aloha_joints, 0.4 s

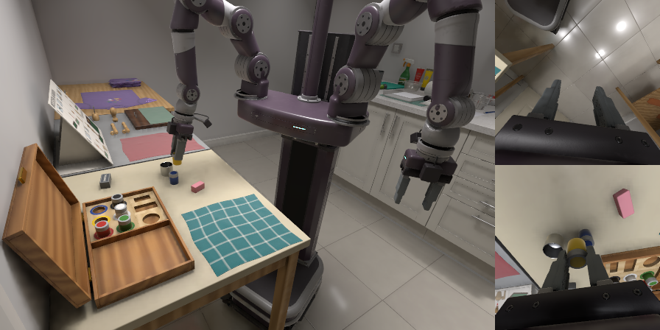R joints 20 29 26 127 2 -16 1, 347 -293 102, 22 -9 -97, 38 93 0, 31. L joints 56 11 33 117 0 20 -39, 217 427 169, 0 0 -100, -29 96 0, 54. Torso joints 768. Base. Camera 909 404 532, -73 -50 -47, -59 80 6
[0.985, 0.185, 0.584, 2.038, -0.005, 0.340, -0.689, 0.57, 0.346, 0.510, 0.461, 2.209, 0.028, -0.280, 0.013, 0.33, 0.768, 0.000, 0.000, 0.000]

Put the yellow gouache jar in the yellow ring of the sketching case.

[0.986, 0.185, 0.584, 2.038, -0.003, 0.341, -0.691, 0.57, 0.245, 0.607, 0.302, 1.961, 0.017, 0.025, 0.034, 0.28, 0.768, 0.000, 0.000, 0.000]
